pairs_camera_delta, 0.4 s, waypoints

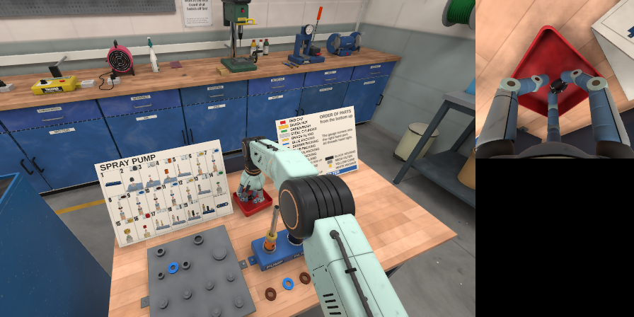R 54 159 855, -1 77 63, -64 -49 60, 27, tips 0 -19 144, 21 8 146, -22 8 146. Base. Camera 669, 0 -78 -62

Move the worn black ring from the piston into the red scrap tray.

position x=+0 y=+0 z=+0 grip=+22 thumb thumb_x=+0 thumb_y=-13 thumb_z=+2 index index_x=+8 index_y=+9 index_z=+1 middle middle_x=-7 middle_y=+9 middle_z=+1 | base forward=+0 left=+0 turn_left=+0.0
